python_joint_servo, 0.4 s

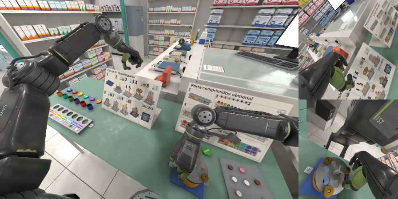R joints 87 39 -94 123 121 -78 -80, 252 -91 103, 0 0 -100, -93 38 0, 18, tips 17 24 106, 17 70 107, 7 43 73, -10 41 64, -21 39 58. L joints 105 37 -80 63 106 -78 -21, 604 201 320, 0 -1 -100, -64 77 0, 16, tips 17 -25 107, 17 -69 108, 7 -44 74, -10 -41 66, -21 -39 60. Torso joints 456. Base. Camera 107 17 553, 74 14 -66, 19 -98 0
right.servo_j([1.515, 0.687, -1.635, 2.138, 2.114, -1.360, -1.389])
right.gripper.move(0.018)
right.move_thumb(0.017, 0.024, 0.106)
right.move_index(0.017, 0.070, 0.107)
right.move_middle(0.007, 0.043, 0.073)
right.move_ring(-0.010, 0.041, 0.064)
right.move_little(-0.021, 0.039, 0.058)
left.servo_j([1.828, 0.653, -1.391, 1.100, 1.851, -1.358, -0.375])
left.gripper.move(0.016)
left.move_thumb(0.017, -0.025, 0.107)
left.move_index(0.017, -0.069, 0.108)
left.move_middle(0.007, -0.044, 0.074)
left.move_ring(-0.010, -0.041, 0.066)
left.move_little(-0.021, -0.039, 0.060)
torso.move(0.456)
base.move(0.000, 0.000, 0.000)

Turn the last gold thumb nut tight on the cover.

right.servo_j([1.635, 0.690, -1.548, 2.141, 2.270, -1.427, -1.333])
right.move_index(0.017, 0.070, 0.108)
right.move_middle(0.007, 0.043, 0.074)
right.move_ring(-0.010, 0.041, 0.065)
right.move_little(-0.021, 0.039, 0.059)
left.servo_j([1.831, 0.651, -1.391, 1.097, 1.852, -1.360, -0.375])
left.move_thumb(0.016, -0.025, 0.107)
left.move_index(0.017, -0.068, 0.108)
left.move_middle(0.007, -0.044, 0.073)
left.move_ring(-0.010, -0.040, 0.066)
torso.move(0.455)
